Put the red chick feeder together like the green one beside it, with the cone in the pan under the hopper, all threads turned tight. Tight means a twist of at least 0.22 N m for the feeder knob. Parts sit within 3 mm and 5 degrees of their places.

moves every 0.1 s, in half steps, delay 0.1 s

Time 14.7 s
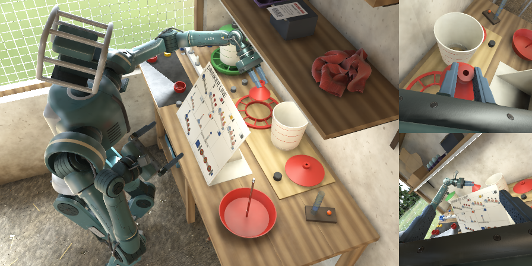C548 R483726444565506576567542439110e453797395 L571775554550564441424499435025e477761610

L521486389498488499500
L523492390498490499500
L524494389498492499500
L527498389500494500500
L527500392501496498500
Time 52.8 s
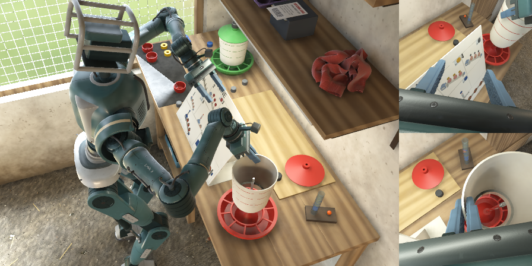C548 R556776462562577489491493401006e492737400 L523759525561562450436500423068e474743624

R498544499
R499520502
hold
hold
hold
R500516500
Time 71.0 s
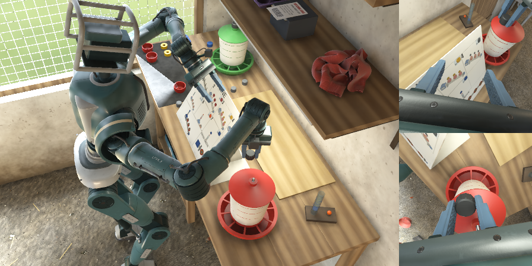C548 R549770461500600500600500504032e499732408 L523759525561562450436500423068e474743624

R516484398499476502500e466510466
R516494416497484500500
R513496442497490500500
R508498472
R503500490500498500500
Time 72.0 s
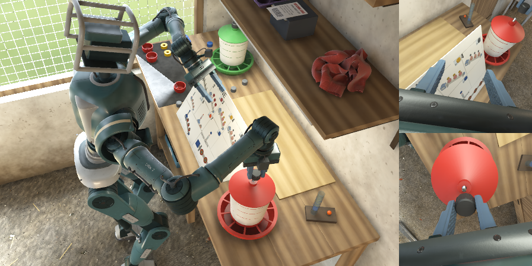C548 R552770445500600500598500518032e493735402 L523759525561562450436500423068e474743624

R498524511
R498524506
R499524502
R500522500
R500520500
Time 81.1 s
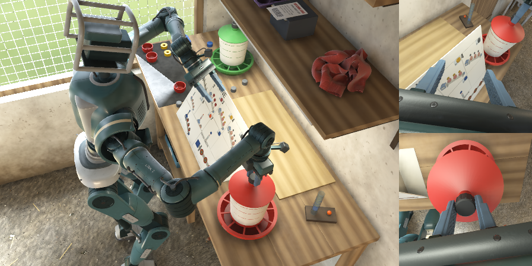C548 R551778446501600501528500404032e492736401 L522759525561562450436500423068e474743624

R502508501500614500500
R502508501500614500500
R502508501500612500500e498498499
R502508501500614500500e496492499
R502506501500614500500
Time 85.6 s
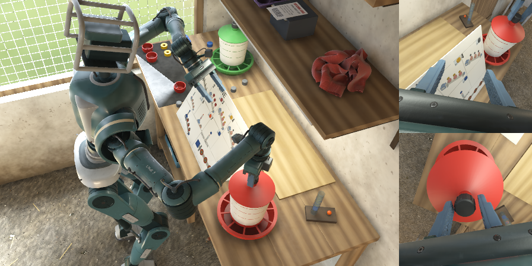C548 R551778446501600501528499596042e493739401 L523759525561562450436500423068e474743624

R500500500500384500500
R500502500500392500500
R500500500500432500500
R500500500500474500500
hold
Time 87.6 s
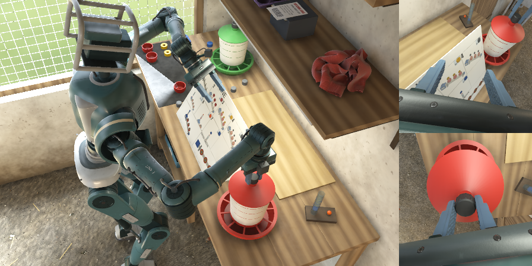C548 R551778446501600501597499526032e493738401 L522759525561562450436500423068e474743624

R502508501502614501500
R502508501502616501500
R500508500502616501500
R502508501502616501500
R502508501502616501500e497492500
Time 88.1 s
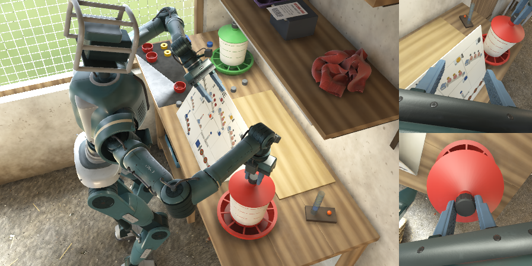C548 R551778446501600500572500431032e493738401 L522759525561562450436500423068e474743624

R502508501500614500500
R501508498500616500500
R501508498502614501500
R501508498500614500500
R501508498500616500500
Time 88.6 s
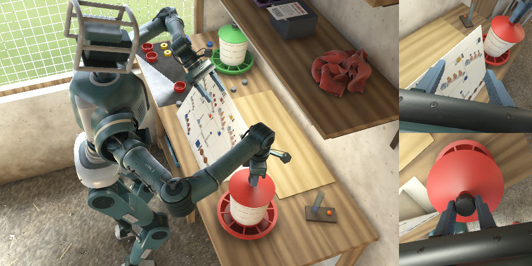C548 R551778446500600500478500402032e493736401 L522759525561562450436500423068e474743624

R501508498500614500500e498498499
R501508498500616500500e494492498
R501506498500614500500
R501506498500616500500
R501504498500616500500
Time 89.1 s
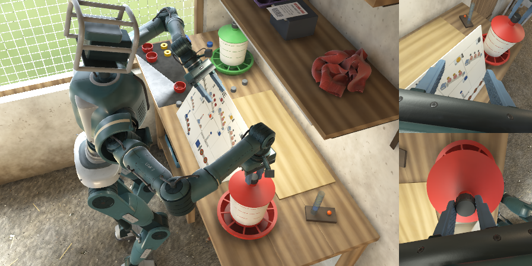C548 R551778446500600501405501469032e492735401 L522759525561562450436500423068e474743624

R501502498500614500500
R501502498500614500500e496492499
R501500498500606500500
R501500498500570500500
hold
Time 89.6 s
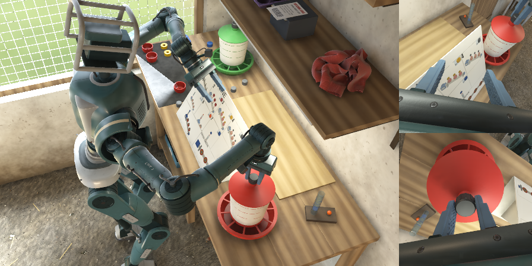C548 R552778446500600501417500555032e492734401 L523759525561562450436500423068e474743624

hold
R498500499
R498500499500500500510
hold
hold
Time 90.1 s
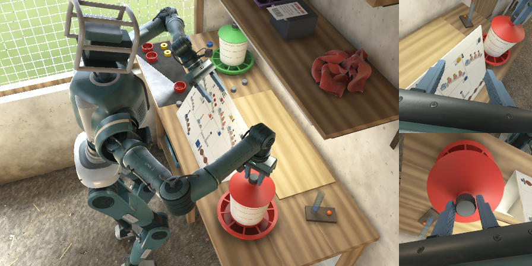C548 R551778446500600501418500557042e492734401 L523759525561562450436500423068e474743624

hold
R500500500500492500500
R500500500500456500500
R500500500500414500500
R502500501500392500500
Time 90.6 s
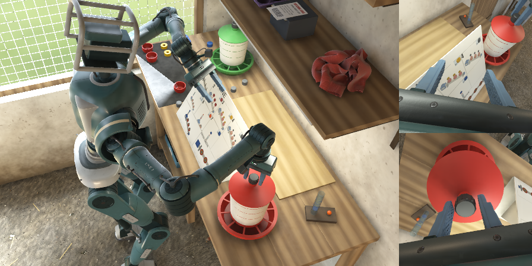C548 R551778446500600501405500530042e492735401 L523759525561562450436500423068e474743624

R500500500500388500500
R500500500500388500500e498500499
R500500500501388498500
R502500501501388498500
R500502500500388500500
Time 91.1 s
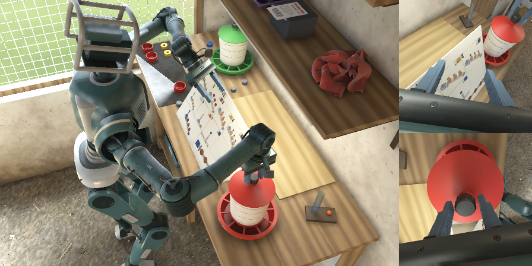C548 R551778446501600501423501436042e492736401 L523759525561562450436500423068e474743624

R500500500500388500500e500500500
R500500500500386500500
R500498500500388500500
R500500500500386500500
R500500500501388498500e498500499
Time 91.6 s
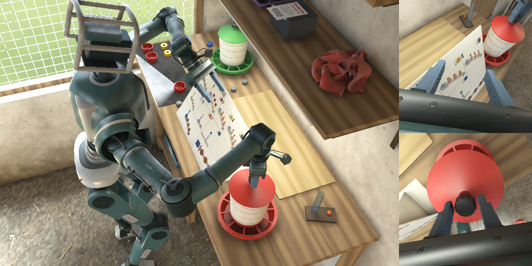C548 R551778446500600501515501401042e493737401 L523759525561562450436500423068e474743624

R500502500501390498500
R500500500501390498500
R500500500500390500500
R500500500500388500500
R500500500498388499500e502500501
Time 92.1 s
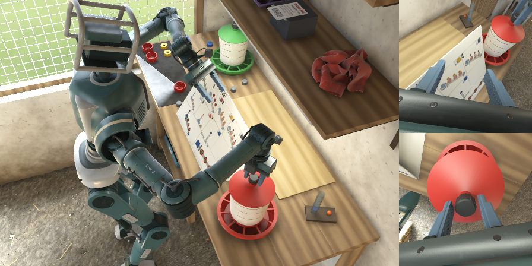C548 R551778446500600501591500458042e493738401 L523759525561562450436500423068e474743624

R500500500500388500500
R500500500500386500500
R500500500500386500500
R500500500500386500500e500500500
R500500500500390500500
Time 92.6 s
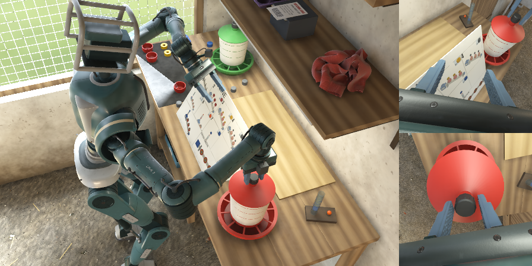C548 R551778446500600501583499555042e493738401 L523759525561562450436500423068e474743624

R500500500500388500500
R500500500500388500500
R500500500500396500500e498500499
R500500500500432500500
hold
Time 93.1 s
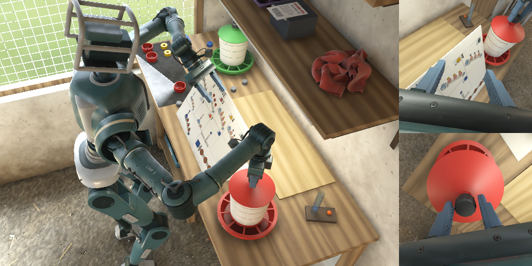C548 R551778446501600501510499599042e493739401 L523759525561562450436500423068e474743624

hold
R500500500500500500460
R500500500500500500460
R500500500500500500460
R500500500500500500467
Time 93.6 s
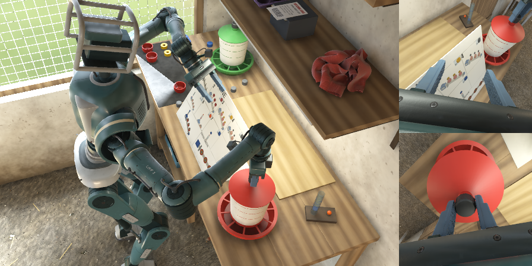C548 R551778446501600501508499600032e493739401 L523759525561562450436500423068e474743624

R500500500500508500500
R500502500500546500500
R500502500500586500500
R500504500500608500500e496494499
R500506500500612500500
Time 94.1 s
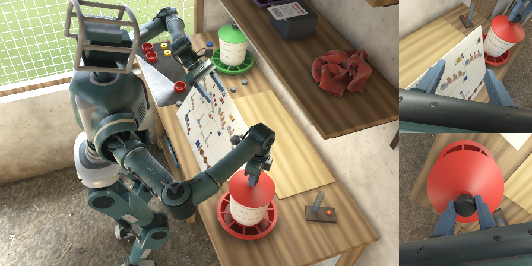C548 R551778446501600501555499583032e493738401 L523759525561562450436500423068e474743624

R500506500500612500500
R500508500500612500500
R500508500500612500500
R500508500500612500500e498498499
R500508500500612500500e498496499
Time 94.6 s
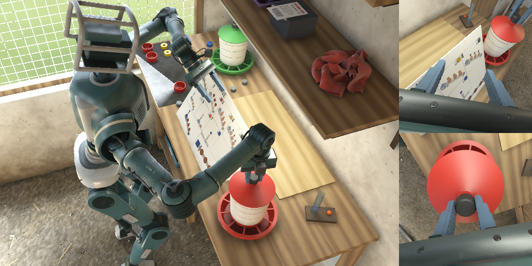C548 R551778446501600501600499497032e493738401 L522759525561562450436500423068e474743624

R500508500500612500500e498498499
R500508500500614500500e500500500
R500508500500614500500e498500499
R500508500500612500500e497494500
R500508500500612500500
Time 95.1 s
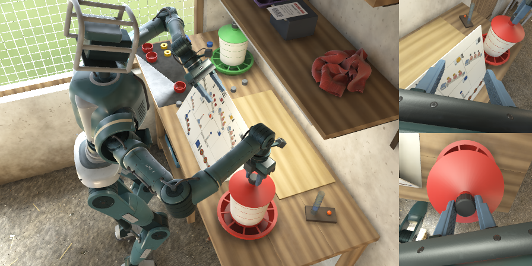C548 R551778446501600501551500414032e493737401 L522759525561562450436500423068e474743624

R500508500500612500500
R500508500500612500500
R500508500500612500500
R500508500500614500500
R500508500500614500500e498498499
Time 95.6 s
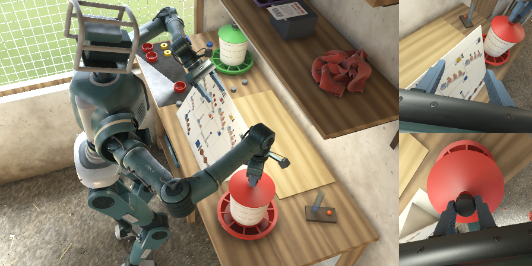C548 R551778446501600501455501411032e493737401 L522759525561562450436500423068e474743624

R500508500500612500500e494492498
R500506500500612500500
R500506500500614500500
R500504500500612500500
R500504500500614500500
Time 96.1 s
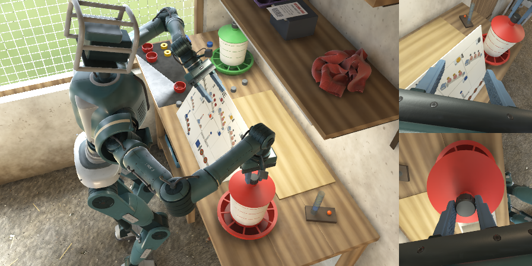C548 R551778446501600501400501490032e492736401 L522759525561562450436500423068e474743624

R500502500500612500500e496492499
R500502500500606500500
R500500500500568500500
R500500500500528500500
hold
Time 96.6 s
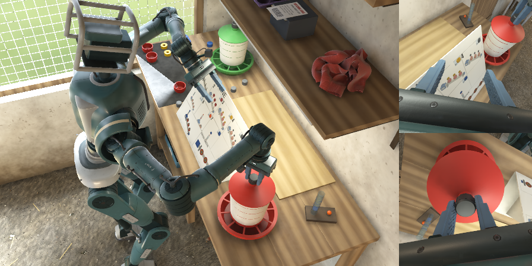C548 R551778446501600501418500557032e492734401 L523759525561562450436500423068e474743624

hold
R500500500500500500510
hold
hold
hold
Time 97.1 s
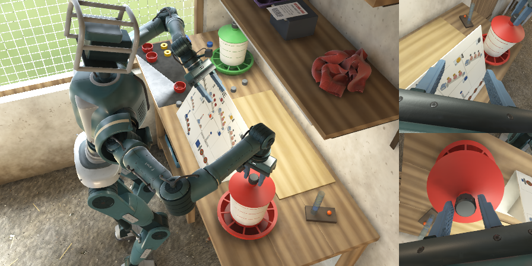C548 R551778446501600501418500557042e492734401 L523759525561562450436500423068e474743624

R500500500500492500500
R500500500500454500500
R500500500500414500500
R500500500500392500500
R500502500500390500500
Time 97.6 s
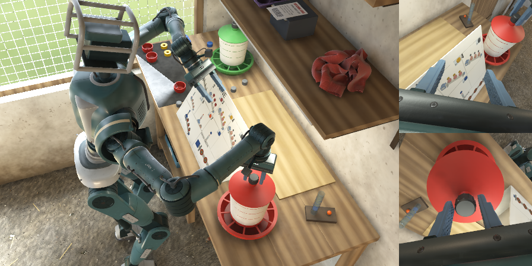C548 R551778446501600501400501510042e492736401 L523759525561562450436500423068e474743624

R500502500500390500500e498500499
R500500500500386500500
R500498500500388500500
R500500500500388500500
R500500500500390500500e500500500
